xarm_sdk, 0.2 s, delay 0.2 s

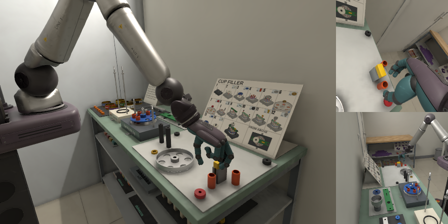R 367 -466 89, 0 0 -100, 50 -86 0, 44, tips 15 17 124, 24 76 125, 7 77 126, -10 40 66, -21 39 59. Base. Camera -37 -737 382, 64 71 -28, 73 -68 -5
arm.set_servo_cartesian([366.7, -466.3, 89.1, -179.7, -0.1, 30.2])
arm.set_gripper_position(390)
arm.move_thumb(15.2, 17.4, 124.3)
arm.move_index(23.6, 76.3, 125.2)
arm.move_middle(6.5, 76.6, 125.6)
arm.move_ring(-9.9, 40.3, 65.9)
arm.move_little(-21.5, 38.8, 59.1)
base.move(0.0, 0.0, 0.0)

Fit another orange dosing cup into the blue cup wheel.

arm.set_servo_cartesian([364.8, -472.5, 67.7, -180.1, 0.1, 29.6])
arm.set_gripper_position(389)
arm.move_thumb(15.1, 17.6, 124.3)
arm.move_index(23.6, 77.1, 125.2)
arm.move_ring(-10.0, 40.4, 65.3)
arm.move_little(-21.3, 38.7, 58.8)
base.move(0.0, 0.1, 0.0)
